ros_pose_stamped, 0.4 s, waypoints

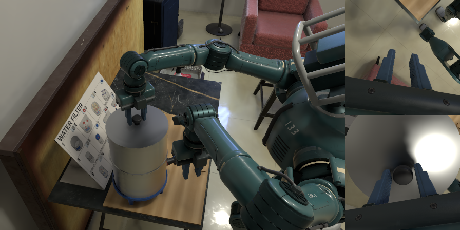R 567 -7 1136, 1 -1 -100, -75 -66 0, 39. L 361 162 1134, 1 2 -100, -87 -49 -2, 26. Base. Camera 333 682 1836, 12 -72 -69, -98 -20 3
right_pose: {position: {x: 0.5674, y: -0.0075, z: 1.1365}, orientation: {x: 0.911, y: -0.412, z: 0.006, w: 0.001}}
right_gripper: {position: 0.0393}
left_pose: {position: {x: 0.3606, y: 0.1616, z: 1.1337}, orientation: {x: -0.864, y: 0.503, z: 0.000, w: 0.013}}
left_gripper: {position: 0.0257}
base: {forward: 0.0000, left: 0.0000, turn_left: 0.000}

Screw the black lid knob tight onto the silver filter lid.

right_pose: {position: {x: 0.5677, y: -0.0062, z: 1.1366}, orientation: {x: 0.998, y: 0.060, z: 0.008, w: 0.000}}
right_gripper: {position: 0.0387}
left_pose: {position: {x: 0.3610, y: 0.1613, z: 1.1337}, orientation: {x: -0.864, y: 0.503, z: 0.000, w: 0.013}}
base: {forward: 0.0000, left: 0.0002, turn_left: 0.000}
